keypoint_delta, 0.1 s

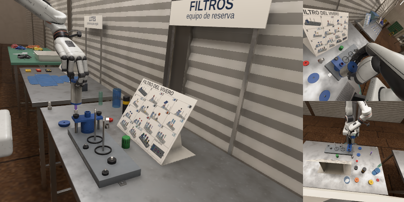R -328 241 996, -1 100 1, 75 2 -66, 39, tips 22 37 176, 34 98 178, 9 96 177, -14 60 79, -31 59 72. Base. Camera 507, 3 29 96, 100 -9 0

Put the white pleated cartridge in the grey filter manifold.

R530478465513502487492500508t501517496i499491498m500491497r500500500l501500500
